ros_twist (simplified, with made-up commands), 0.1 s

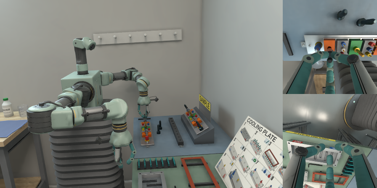R 259 -463 985, 0 0 -100, 31 95 0, 30, tips 0 -22 147, 20 12 147, -20 12 147. L 378 211 946, 1 0 -100, 50 -87 0, 7, tips 0 11 146, 10 -6 146, -10 -5 146. Base. Camera 347 -1332 1502, 1 97 -25, 100 -2 -6

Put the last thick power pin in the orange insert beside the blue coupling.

right_twist: {linear: {x: 0.000, y: 0.000, z: 0.000}, angular: {x: 0.00, y: 0.00, z: 0.00}}
right_gripper: {position: 0.030}
right_thumb: {thumb_x: 0.000, thumb_y: 0.000, thumb_z: 0.000}
right_index: {index_x: 0.000, index_y: 0.000, index_z: 0.000}
right_middle: {middle_x: 0.000, middle_y: 0.000, middle_z: 0.000}
left_twist: {linear: {x: 0.001, y: 0.000, z: -0.021}, angular: {x: 0.00, y: 0.00, z: 0.00}}
left_gripper: {position: 0.000}
left_thumb: {thumb_x: 0.000, thumb_y: 0.000, thumb_z: 0.000}
left_index: {index_x: 0.000, index_y: 0.000, index_z: 0.000}
left_middle: {middle_x: 0.000, middle_y: 0.000, middle_z: 0.000}
cmd_vel: {linear: {x: 0.000, y: 0.000}, angular: {z: 0.00}}
